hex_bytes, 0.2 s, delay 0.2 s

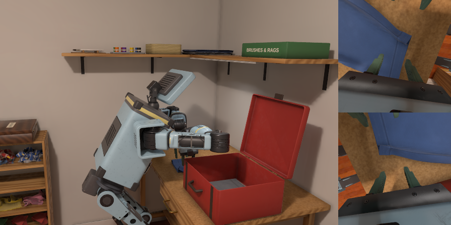R 126 675 1695, 1 97 23, 97 -6 23, 50. L 93 676 1825, 9 99 -11, -97 7 -23, 59. Base. Camera 767, 0 21 98, 100 -2 0

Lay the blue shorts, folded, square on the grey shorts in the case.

80080080080080080089780080080080080080076A7A49627FB
